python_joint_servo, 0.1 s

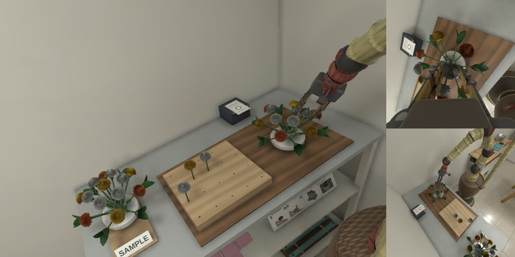R joints 11 -17 36 113 33 27 9, 533 -24 177, 45 17 -88, -61 -66 -44, 43. Torso joints 118. Base. Camera -161 455 761, 81 -5 -59, -21 -96 -20
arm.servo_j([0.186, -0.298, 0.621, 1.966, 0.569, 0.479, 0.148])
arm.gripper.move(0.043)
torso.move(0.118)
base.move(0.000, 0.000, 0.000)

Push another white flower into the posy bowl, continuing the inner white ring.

arm.servo_j([0.184, -0.295, 0.623, 1.964, 0.570, 0.476, 0.149])
arm.gripper.move(0.055)
